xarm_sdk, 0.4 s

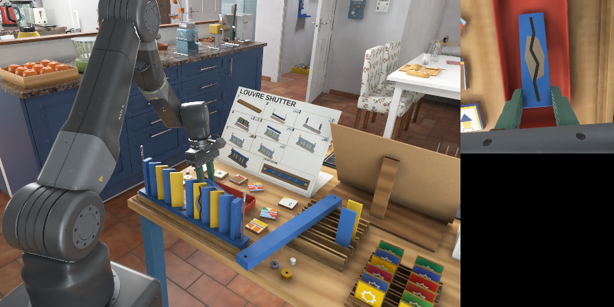R 587 -12 851, -4 -18 -98, -98 19 0, 36. Base. Camera -245 -451 1429, 82 35 -45, 41 -91 3
arm.set_servo_cartesian([587.2, -12.1, 851.3, 179.9, -10.6, -101.2])
arm.set_gripper_position(278)
base.move(0.0, 0.0, 0.0)

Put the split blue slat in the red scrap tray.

arm.set_servo_cartesian([588.4, -5.3, 819.3, 179.9, -0.6, -101.2])
arm.set_gripper_position(252)
